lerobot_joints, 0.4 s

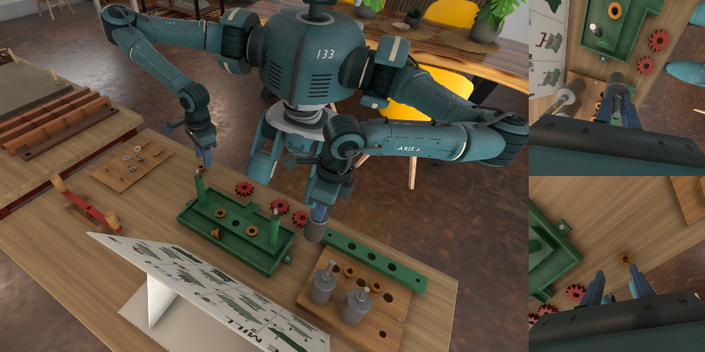R joints 110 59 -125 138 -97 70 109, 303 -216 871, 1 1 -100, -53 -85 -1, 44. L joints 96 45 -90 109 95 -92 -28, 431 169 968, 1 0 -100, -100 5 -1, 16. Torso joints 359. Base. Camera 846 181 1475, -66 -24 -72, -38 92 5
{"right_j1.pos": 109.7, "right_j2.pos": 59.4, "right_j3.pos": -125.2, "right_j4.pos": 137.8, "right_j5.pos": -97.0, "right_j6.pos": 70.0, "right_j7.pos": 108.6, "right_grip.pos": 40, "left_j1.pos": 96.2, "left_j2.pos": 44.7, "left_j3.pos": -89.8, "left_j4.pos": 109.4, "left_j5.pos": 95.4, "left_j6.pos": -92.4, "left_j7.pos": -27.9, "left_grip.pos": 14, "t1.pos": 359.0, "forward.pos": 0.0, "left.pos": 0.0, "turn_left.pos": 0.0}

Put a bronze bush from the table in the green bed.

{"right_j1.pos": 107.3, "right_j2.pos": 64.5, "right_j3.pos": -125.2, "right_j4.pos": 138.3, "right_j5.pos": -100.2, "right_j6.pos": 71.5, "right_j7.pos": 102.7, "right_grip.pos": 40, "left_j1.pos": 96.7, "left_j2.pos": 44.6, "left_j3.pos": -89.5, "left_j4.pos": 109.4, "left_j5.pos": 95.8, "left_j6.pos": -92.8, "left_j7.pos": -27.8, "left_grip.pos": 0, "t1.pos": 358.6, "forward.pos": -0.1, "left.pos": -0.2, "turn_left.pos": 0.0}
